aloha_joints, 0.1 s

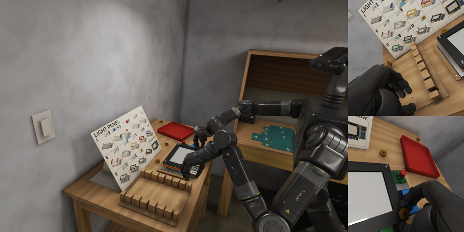R joints 77 6 -91 80 43 -100 112, 524 -7 58, 0 0 -100, 78 -63 0, 24, tips 8 29 123, 25 68 125, 6 67 125, -10 41 63, -21 39 56. L joints 23 40 -6 125 29 -104 36, 432 321 124, 0 0 -100, -97 -24 0, 18, tips 15 -30 125, 21 -63 125, 4 -64 126, -13 -64 121, -27 -65 109. Torso joints 360. Base. Camera 217 967 656, 41 -83 -37, -88 -47 6
[0.398, 0.695, -0.107, 2.178, 0.512, -1.810, 0.621, 0.19, 0.015, -0.030, 0.125, 0.021, -0.063, 0.125, 0.004, -0.064, 0.126, -0.013, -0.064, 0.121, -0.027, -0.065, 0.109, 1.351, 0.110, -1.580, 1.398, 0.755, -1.750, 1.949, 0.25, 0.008, 0.029, 0.123, 0.025, 0.068, 0.125, 0.006, 0.067, 0.125, -0.010, 0.041, 0.063, -0.021, 0.039, 0.056, 0.360, 0.000, 0.000, 0.000]

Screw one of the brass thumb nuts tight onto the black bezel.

[0.400, 0.693, -0.111, 2.180, 0.510, -1.814, 0.624, 0.19, 0.015, -0.031, 0.125, 0.021, -0.063, 0.125, 0.004, -0.063, 0.126, -0.013, -0.064, 0.121, -0.027, -0.065, 0.109, 1.382, 0.226, -1.629, 1.540, 0.740, -1.538, 1.701, 0.36, 0.017, 0.022, 0.124, 0.024, 0.070, 0.125, 0.006, 0.072, 0.125, -0.010, 0.041, 0.065, -0.021, 0.039, 0.058, 0.360, 0.000, 0.000, 0.000]
